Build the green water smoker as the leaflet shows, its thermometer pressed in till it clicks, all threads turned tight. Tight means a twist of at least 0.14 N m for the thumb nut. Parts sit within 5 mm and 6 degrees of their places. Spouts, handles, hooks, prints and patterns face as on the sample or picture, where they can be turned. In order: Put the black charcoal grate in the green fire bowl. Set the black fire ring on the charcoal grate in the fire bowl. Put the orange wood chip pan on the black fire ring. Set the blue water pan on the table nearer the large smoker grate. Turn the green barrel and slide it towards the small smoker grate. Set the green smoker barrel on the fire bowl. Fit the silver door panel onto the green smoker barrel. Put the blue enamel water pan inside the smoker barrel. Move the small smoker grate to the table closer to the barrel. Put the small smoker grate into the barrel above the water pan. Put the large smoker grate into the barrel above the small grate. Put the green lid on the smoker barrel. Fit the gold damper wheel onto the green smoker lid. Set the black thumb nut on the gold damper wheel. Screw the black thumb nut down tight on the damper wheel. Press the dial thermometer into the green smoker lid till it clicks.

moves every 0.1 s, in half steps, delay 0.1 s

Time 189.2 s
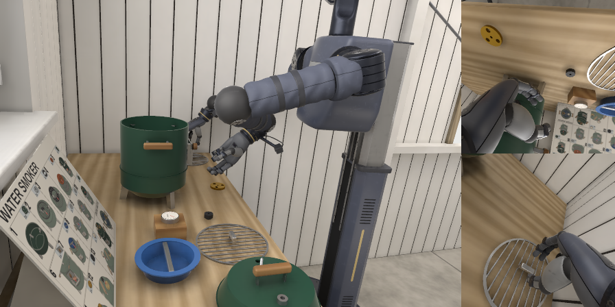C517 R464609616500600499404500471034t515522624i523572625m506572625r490540566l479539560e562555649 L496588498437517424533418454044t515483624i524424625m507424625r490460566l479460559e506534455

L477518414544454513500
L476516416544454513500
L475516417543454514500e553494398
L475516417543454514500e559490406
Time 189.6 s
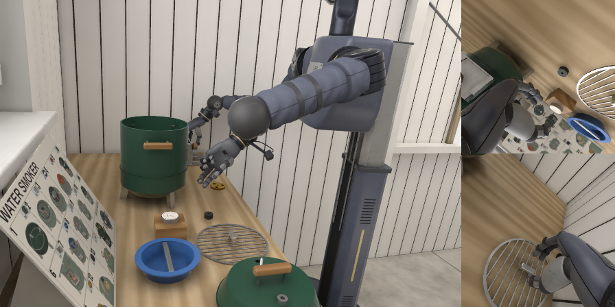C517 R464609616500600499404500471034t515522624i523572625m506572625r490540566l479539560e562555649 L492593479464539415559439447044t515483624i524424625m507424625r490460566l478461560e515536431

L474514419543456514500e565490411
L472514420543456514500e570490418
L473514423544454516500e575496427
L473512423544454516500e576494436
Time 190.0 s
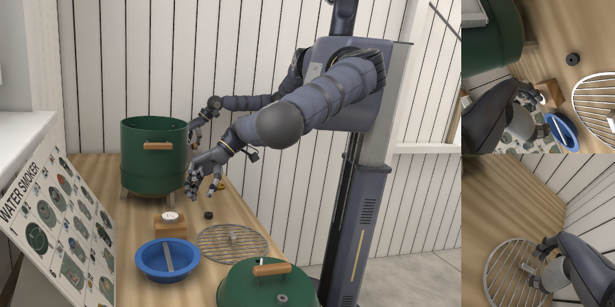C517 R464609616500600499404500471034t515522624i523572625m506572625r490540566l479539560e562555649 L488597461486563424582463455044t515483624i524424625m507424625r490460566l478461560e529534412

L474514424543454514500
L474512424543454514500
L474512427543456514500
L476514428543456514500
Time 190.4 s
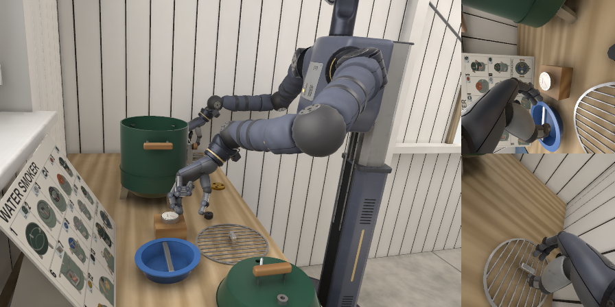C517 R464609616500600499404500471034t515522624i523572625m506572625r490540566l479539560e562555649 L483601445502584446597485479044t515483624i524424625m507424625r490460566l478461560e545532400

L476514428543454514500
L478514430543454514500
L481514432541458513500
L484514438535464511500
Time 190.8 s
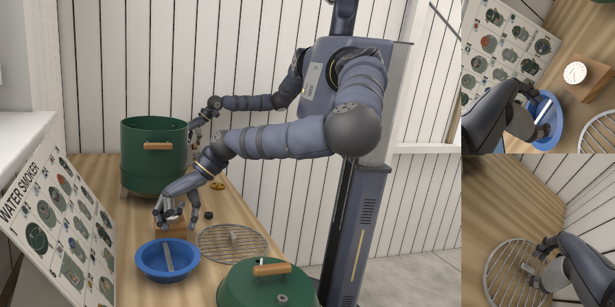C517 R464609616500600499404500471034t515522624i523572625m506572625r490540566l479539560e562555649 L478604431505597477599498511044t515483624i524424625m507424625r490460566l478461560e557529394

L489512447526472509500
L493510461518480507500
L497506479509490505500
hold
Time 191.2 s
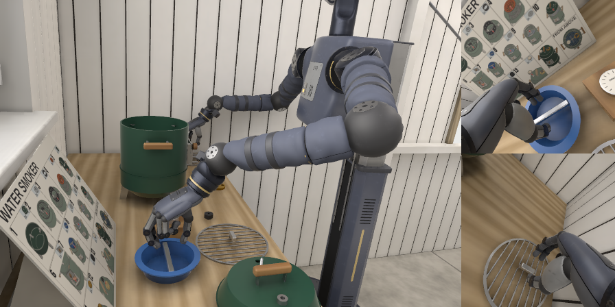C517 R464609616500600499404500471034t515522624i523572625m506572625r490540566l479539560e562555649 L475607420501600499595500532044t515483624i524424625m507424625r490460566l478461560e563528391

hold
hold
L500500500
L500504500t500496500i500504500m500504500
L500520500t500495500i500505500m500505500
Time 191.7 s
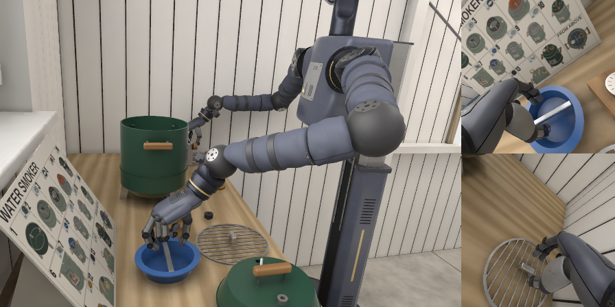C517 R464609616500600499404500471034t515522624i523572625m506572625r490540566l479539560e562555649 L475607419500600500594500534044t515483624i524424625m507424625r490460566l478461560e564528391

L502536501t499495500i500505500m500505500
L500540500t499495500i500505500m500505500e486512507
L500534500t500496500i500505500m500505500
L499518502t500496500i500505500m500505500
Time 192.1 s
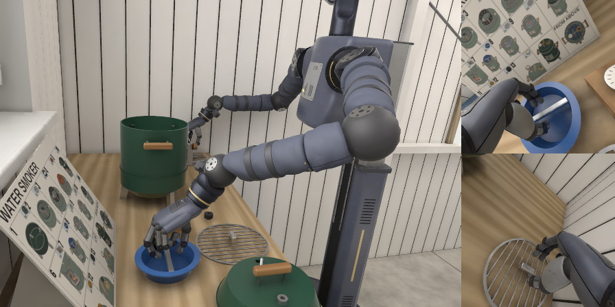C517 R464609616500600499404500471034t515522624i523572625m506572625r490540566l479539560e562555649 L475614419500600500594500534032t515477625i524430625m507430625r490460566l478461560e562530392

Lt500495500i500505500m500505500
Lt500495500i500505500m500505500
Lt500495500i500505500m500505500
Lt500495500i500505500m500505500
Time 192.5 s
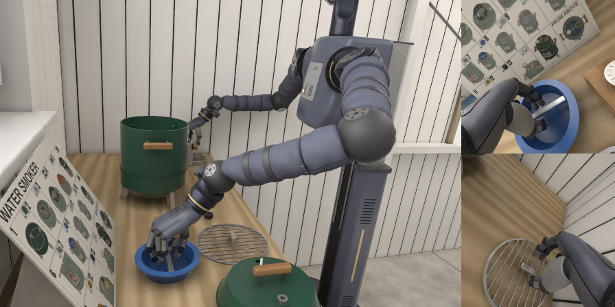C517 R464609616500600499404500471034t515522624i523572625m506572625r490540566l479539560e562555649 L475616420500600500594500533020t515472625i524437625m507436625r490460566l478461560e561531393

Lt500495500i500505500m500505500
Lt500495500i500505500m500505500
Lt500495500i500505500m500503500
Lt500495498i499502499m500502498
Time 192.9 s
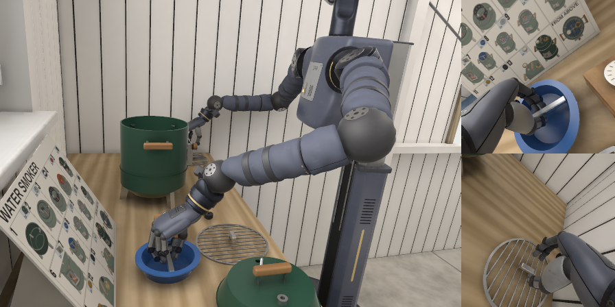C517 R464609616500600499404500471034t515522624i523572625m506572625r490540566l479539560e562555649 L475616420500600500594500533010t515467625i524442626m507442626r490460566l478461560e561531393

Lt501487495i498505497m499505496r500500498l501499498
Lt502480492i498508496m499509495r500500497
Li498509496r500500497l501500497
Lr500500497l501500498
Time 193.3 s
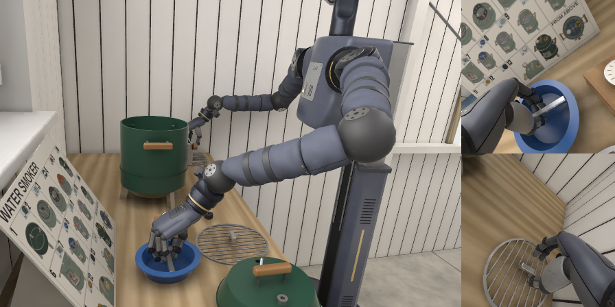C517 R464609616500600500404500471034t515522624i523572625m506572625r490540566l479539560e562555649 L475616420500600500594500533007t515465624i523443625m506442625r490460564l479460558e561531393

Lr500500497l500500498
Lr500500497l500500498
Lr500500497l500500498
L500494500
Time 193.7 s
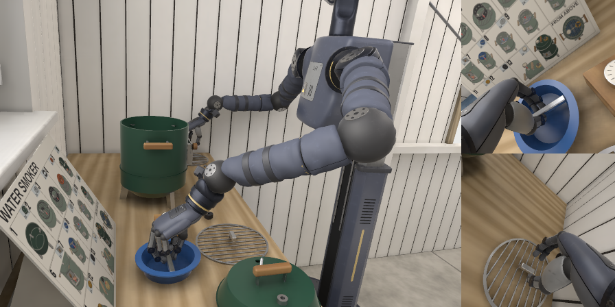C517 R464609616500600499404500471034t515522624i523572625m506572625r490540566l479539560e562555649 L475616420500600500594500533007t515464624i523443625m506442625r490460561l479460555e561531393

L500472500r500499497l500499498
L500446500
L499416504
L497398510r499499499l500499498
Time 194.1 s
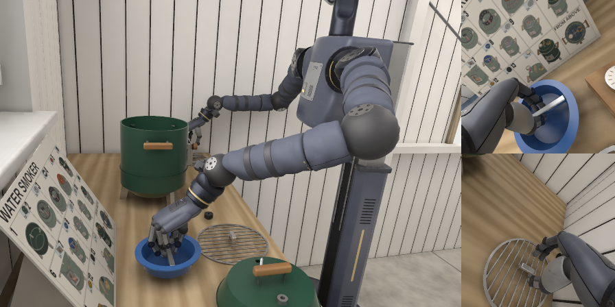C517 R464609616500600500404500471034t515522624i523572625m506572625r490540566l479539560e562555649 L475611419500600500594500534007t515464624i523443625m506442625r490459557l479460553e563528392

L493390518
L490392528
L487396538r500498499
L485402547e469478506
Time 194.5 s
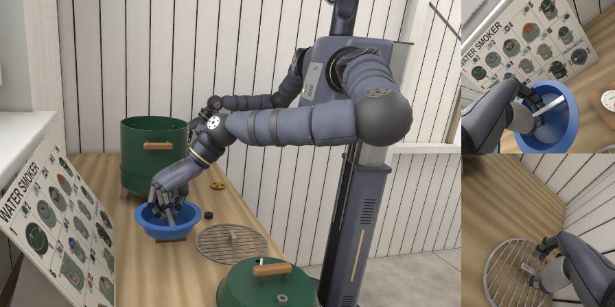C517 R464609616500600500404500471034t515522624i523572625m506572625r490540566l479539560e562555649 L473588423499600500594501534007t515464624i523443625m506442625r490458556l478459551e564522390

L480408559e454484512
L475414568
L473424576
L471430582500502500500
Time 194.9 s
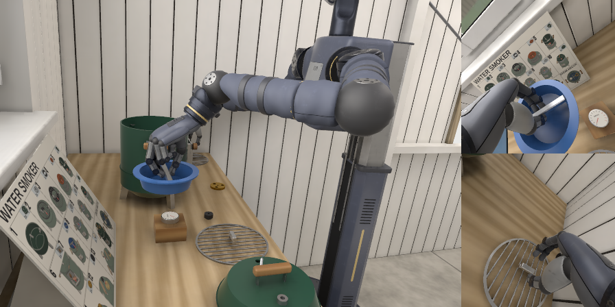C517 R464609616500600500404500471034t515522624i523572625m506572625r490540566l479539560e562555649 L469568435500600500594500534007t515464624i523443625m506442625r490457556l478459551e556519392

L470440590
L469448594
L470454597e413484558
L470460600500502500500
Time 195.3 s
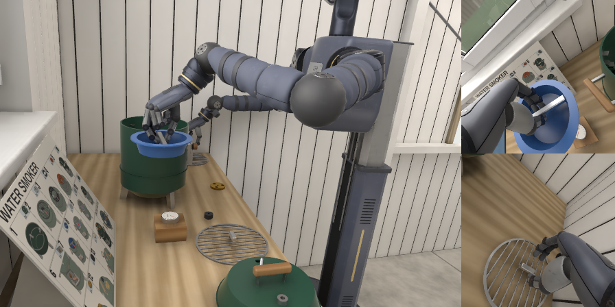C517 R464609616500600500404500471034t515522624i523572625m506572625r490540566l479539560e562555649 L462554455500600500595500533007t515464624i523443625m506442625r490457556l478459551e538518401

L470464602
L472470604
L473476605500502500500
L473484605
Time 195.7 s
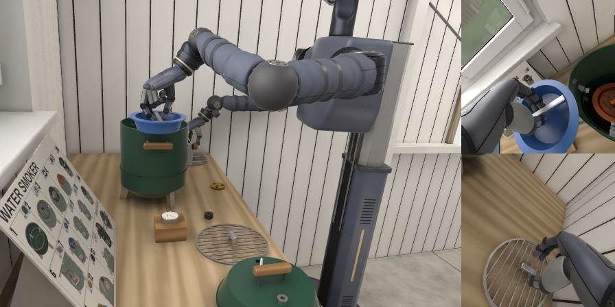C517 R464609616500600500404500471034t515522624i523572625m506572625r490540566l479539560e562555649 L455547477500600500595500532007t515464624i523443625m506442625r490457556l478459551e520515416

L475496606e446492590
L476508605499502502500e455496590
L479528592e466504579
L483542574
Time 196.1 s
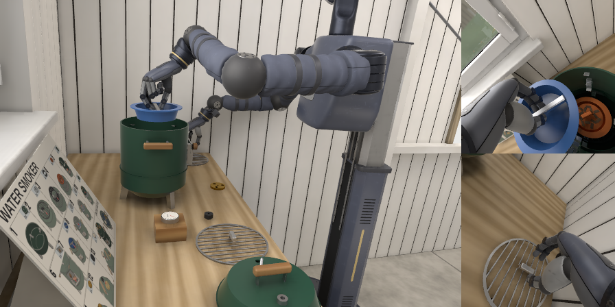C517 R464609617500600500404500471034t515522624i523572625m506572625r490540566l479539560e562555649 L449546500500600499595500531007t515464624i523443625m506442625r490457556l478459551e508514436

L489540551t501482494
L493532531
L497516513
L499504504
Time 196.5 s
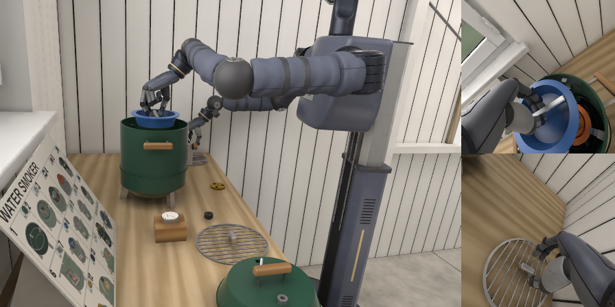C517 R464610617500600499404500471034t515522624i523572625m506572625r490540566l479539560e562555649 L446554512500600499595500530007t515464624i523443625m506442625r490457556l478459551e504517447

hold
hold
L501520498
L501544498502498501500
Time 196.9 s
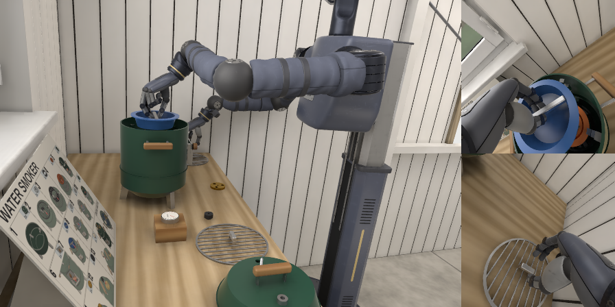C517 R464609616500600499404500471034t515522624i523572625m506572625r490540566l479539560e562555649 L446555513500600499595501530007t515464624i523443625m506442625r490457556l478459551e504518447

L500558497
L500562497
L500564500e506526499
L502562501
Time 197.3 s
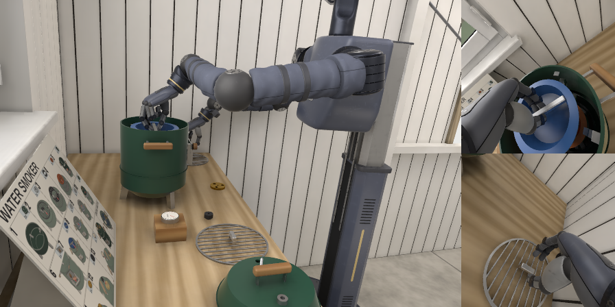C517 R464609616500600499404500471034t515522624i523572625m506572625r490540566l479539560e562555649 L446568512499600500595501531007t515464624i523443625m506442625r490457556l478459551e505525447

L500550500
L500538500
L501528498
L503522500
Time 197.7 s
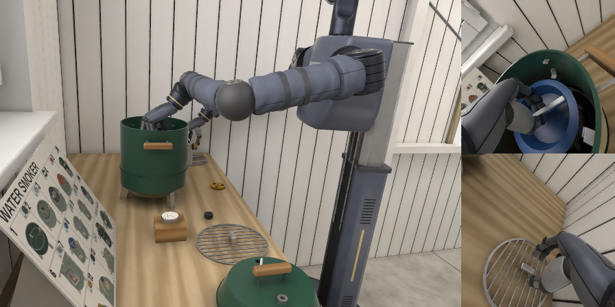C517 R464609616500600499404500471034t515522624i523572625m506572625r490540566l479539560e562555648 L446578512499600500595501531007t515464624i523443625m506442625r490457556l478459551e506529447

L501512498
hold
L500500500
hold
R500502500t500505500i500496500m500496500 Lt501486495i499507498m499506498
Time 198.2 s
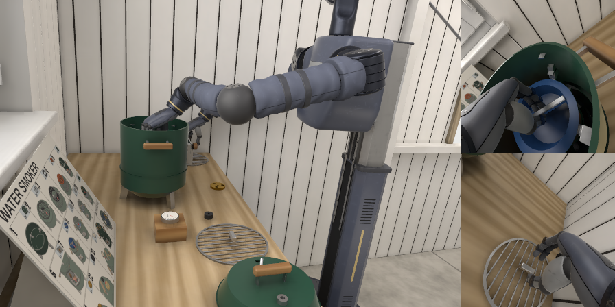C517 R464609616500600499404500471034t515522624i523572625m506572625r490540566l479539560e562555648 L446581512499600500595501531007t515464624i523443625m506442625r490457556l478459551e507531447

R500518500500502500500t500506500i500495500 Lt500495498i500502499m500502499
R502536501t500506500i500495500m500495500 L500498500t500501500i500499500m500499500
R503540500500502500500t500505500i500495500m500495500 Lt500502500i500498500m500498500
R502532501t500504500i500495500m500495500 L500494500t500503500i500497500m500497500
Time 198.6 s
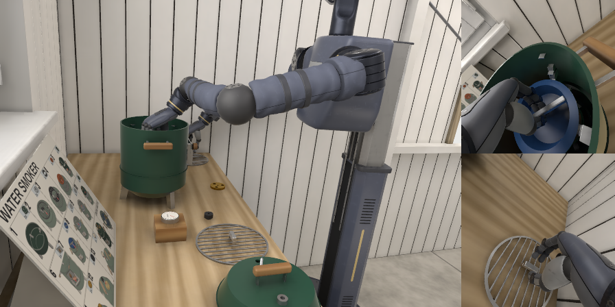C517 R464615617500600499404500472023t515529624i523566625m506567625r490540566l479539560e562557647 L446581512499600500595501531010t515466624i523441625m506441625r490457556l478459551e507531447

R500518500t500504500i500495500m501495500 L500474500t500504500i500496500m500496500
R500506500t500504500i500495500m501495500 L501450498t500511500i500489500m500489500r500502504l500500503
Rt500504500i500495500m500495500 L508424494r500501503l500501503e492460491
Rt500505500i500495500m500495500 L516410484i500493500r500502506l501502505e495450478
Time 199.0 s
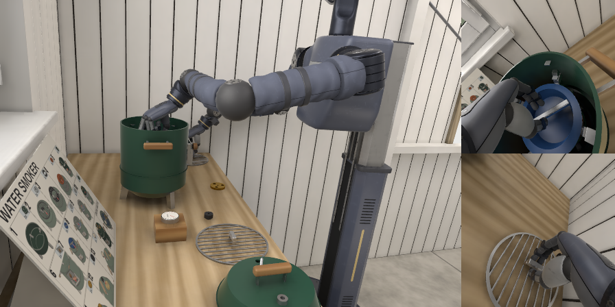C517 R464618617500600499404500473012t515534625i523560626m507560625r490540566l479539560e563559646 L446574512499600500595501531026t514474624i523433625m506433625r490458558l478459552e506529447

Rt500501500i500498500m500499500 L530408470r500501504l500501503
Rt501507497i499497498m500497498r500500499l500500499 L544420456t501501500m500499500r500500504
Rt501514495i499494497m499494497r500500497l501500497 L557440443r500500502l500500502
Rt502519493i499491497m499492496 L566462433r500500502
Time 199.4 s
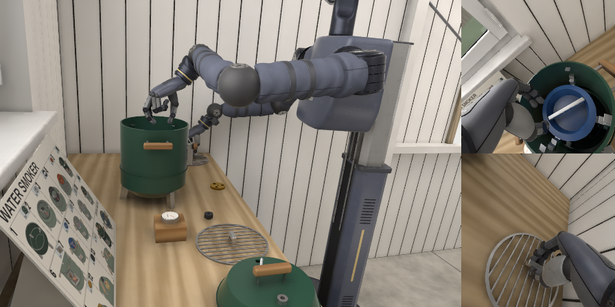C517 R464618617500600499404500473009t515535624i523558625m507559625r490540565l478539559e563559646 L454555505498600500595501531034t515478624i523429625m506429625r490459563l478460556e507519439

Rm499492496r500500497l501501497 L573486428500500497500r500500502
Ri498491497m500491496r500500497 L575508427r500500502l501500502e546500422
Rr500500497l500500498 L574526429r500501501
Rr500500497l500500498 L573538430r500501501
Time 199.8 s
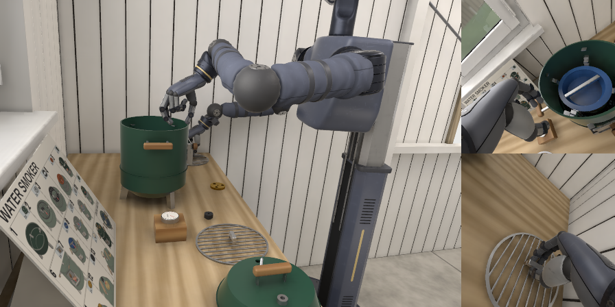C517 R464618617500600499404500473007t515536624i524558625m507558625r490540561l479540556e563559646 L469553490499600500595501531035t515478624i523429625m506428625r490459566l479460559e515518423

L570550434
Rr500501497l500501498 L565558437
L561566442l500501500
L560570446
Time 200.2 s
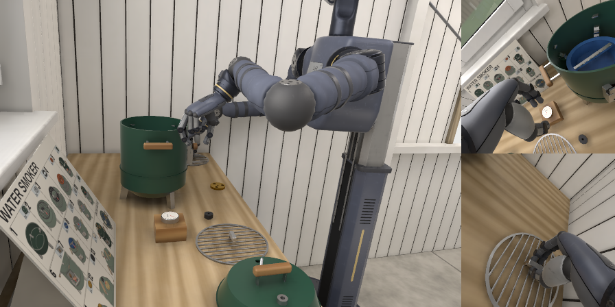C517 R464618617500600499404500473007t515536624i523558625m507558625r490541558l479541553e563559646 L484564476499600500595501531035t515478624i523429625m506428625r490460566l479460559e530523408

Rr499501499l500501498 L556574450
L553576451e573510462
L551580454
Rr500501499 L550582455
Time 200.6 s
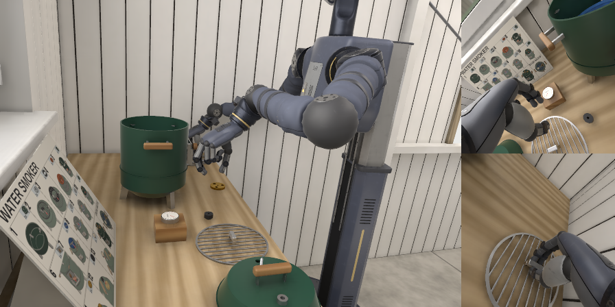C517 R464618617500600499404500473007t515536624i523558625m507558625r490542557l478542551e563559646 L498583464500600500595500531035t515478624i523429625m506428625r490460566l479461559e550528396

L548584457
L544582459
L540576463
L537566468
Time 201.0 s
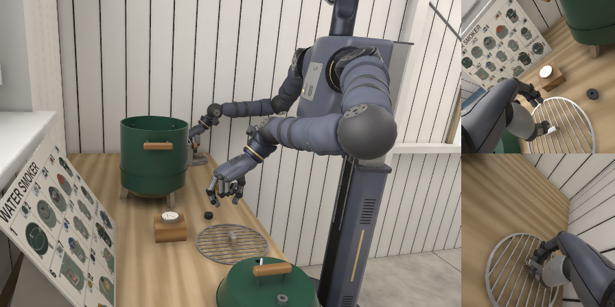C517 R464618617500600499404500473007t515536624i523558625m507558625r490542556l478542551e563559646 L507599456500600500595500531035t515478624i523429625m506428625r490460566l479461559e561529392

L529550474500498500500
L519534480
L509518489
hold
